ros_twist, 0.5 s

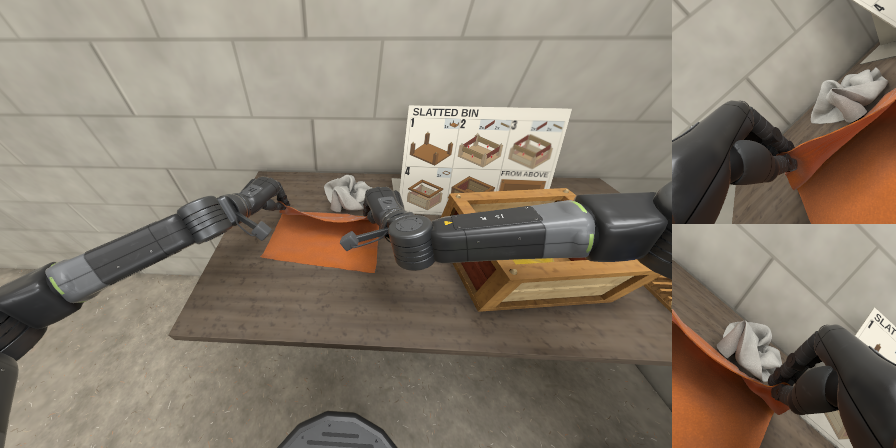R 597 -57 80, 54 9 -84, 82 18 54, 0, tips 14 40 125, 23 47 125, 6 48 125, -10 43 56, -22 42 51. L 622 175 80, 51 -19 -84, -77 34 -55, 0, tips 16 -43 125, 24 -51 126, 4 -45 125, -10 -43 56, -22 -42 51. Base. Head 3 35. Camera 162 5 469, 71 4 -70, 5 -100 -1

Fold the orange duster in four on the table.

right_twist: {linear: {x: -0.078, y: 0.010, z: -0.033}, angular: {x: -0.01, y: -0.13, z: -0.02}}
right_gripper: {position: 0.000}
right_thumb: {thumb_x: 0.000, thumb_y: 0.000, thumb_z: 0.000}
right_index: {index_x: 0.000, index_y: 0.000, index_z: 0.000}
right_middle: {middle_x: 0.000, middle_y: 0.000, middle_z: 0.000}
right_ring: {ring_x: 0.000, ring_y: 0.000, ring_z: 0.000}
right_little: {little_x: 0.000, little_y: 0.000, little_z: 0.000}
left_twist: {linear: {x: -0.074, y: 0.009, z: -0.033}, angular: {x: -0.02, y: -0.13, z: -0.01}}
left_gripper: {position: 0.000}
left_thumb: {thumb_x: 0.000, thumb_y: 0.000, thumb_z: 0.000}
left_index: {index_x: 0.000, index_y: 0.000, index_z: 0.000}
left_middle: {middle_x: 0.000, middle_y: 0.000, middle_z: 0.000}
left_ring: {ring_x: 0.000, ring_y: 0.000, ring_z: 0.000}
left_little: {little_x: 0.000, little_y: 0.000, little_z: 0.000}
cmd_vel: {linear: {x: 0.000, y: 0.000}, angular: {z: 0.000}}
head: {pan: 0.00, tilt: 0.00}
